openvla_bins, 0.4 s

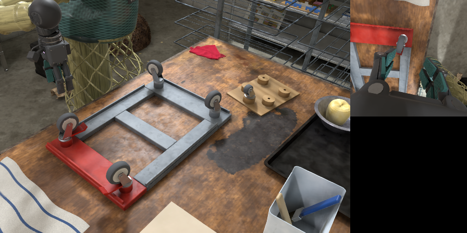R -374 -113 1103, -4 77 64, -63 -52 58, 70. Base. Camera 876, 4 -77 -63

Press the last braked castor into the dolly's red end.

127 126 128 128 128 128 159 128 128 128
